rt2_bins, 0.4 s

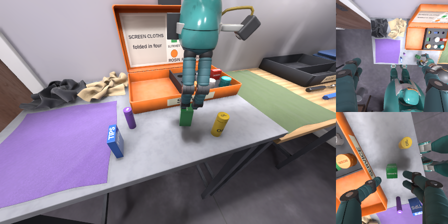R 380 -119 93, 1 0 -100, -96 28 -1, 46, tips 0 -32 146, 12 31 147, -12 31 147. L 484 147 469, 0 0 -100, 0 -100 0, 126, tips 0 75 145, 12 -74 147, -12 -74 147. Base. Head -15 42. Camera 189 -22 227, 72 -19 -67, -26 -97 0

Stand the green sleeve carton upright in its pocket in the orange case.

0 127 128 119 128 128 126 162 128 128 128 128 128 128 128 128 128 128 128 128 128 128 128 0 128 128 128 128 128 128 128 128 128 128 128 128 128 128
